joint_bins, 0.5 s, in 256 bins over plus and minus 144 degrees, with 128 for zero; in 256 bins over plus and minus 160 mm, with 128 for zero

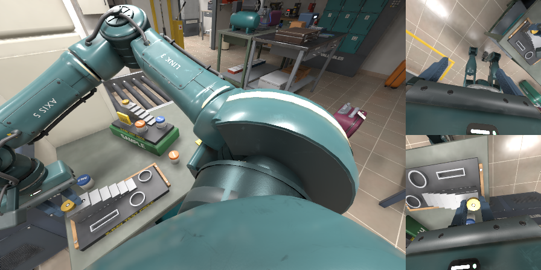R joints 111 21 -119 101 -74 67 92, 434 -69 86, 0 -1 -100, 35 94 -1, 28. L joints 131 50 -95 123 -53 98 -105, 306 173 296, 0 0 -100, 0 -100 0, 110. Torso joints 358. Base. Head -65 43. Camera 63 -75 471, 30 -66 -69, -91 -42 0

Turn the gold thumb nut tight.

132 126 123 128 132 123 183 44 128 128 128 128 128 128 128 255 128 128 128 128 128 128
